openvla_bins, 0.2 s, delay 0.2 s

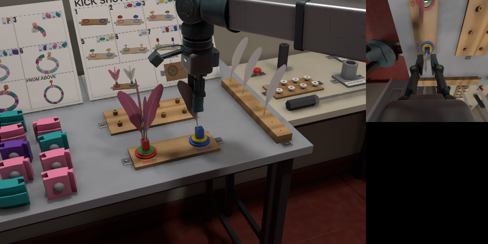R 29 -44 947, -1 86 52, -33 -49 81, 17. Base. Camera 585, -3 -85 -53

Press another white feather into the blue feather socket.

157 117 142 129 129 126 45 128 128 128
